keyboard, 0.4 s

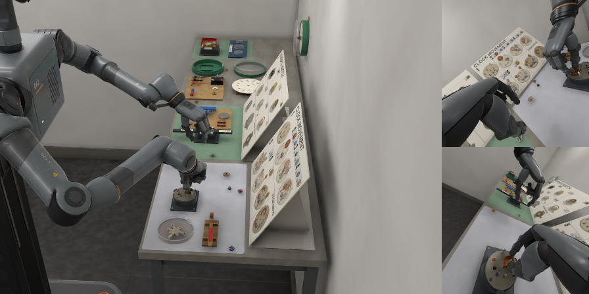R -94 1036 1352, -6 100 4, 40 -2 92, 3, tips 17 32 124, 25 60 125, 6 43 75, -13 41 67. L -72 979 1555, 22 97 -11, -86 24 44, 22, tips 16 -20 124, 26 -72 125, 6 -44 75, -13 -41 66. Base. Camera 1092, 0 55 84, 100 -1 0

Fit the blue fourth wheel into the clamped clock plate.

R> r24
